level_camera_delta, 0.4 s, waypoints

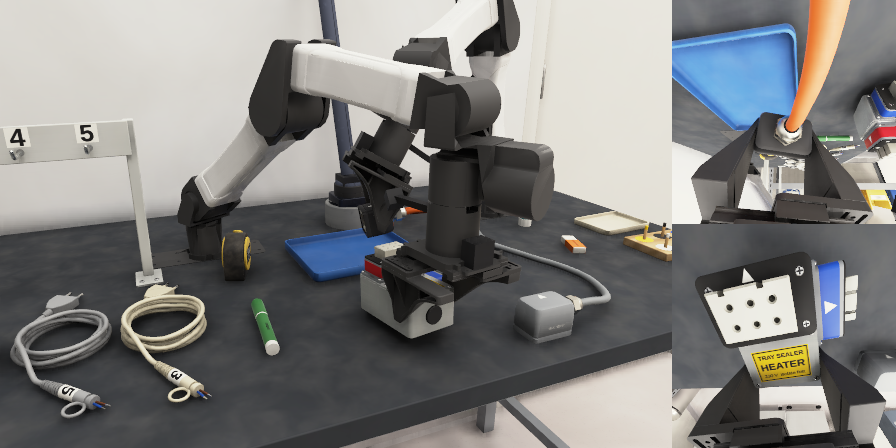R 103 304 569, 0 100 -1, 86 1 51, 70. L 69 266 787, -47 87 -13, 10 -10 -99, 60. Camera 347, 0 33 95, 100 1 0

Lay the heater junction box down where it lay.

R497513503502500502489 L468514532507519507490
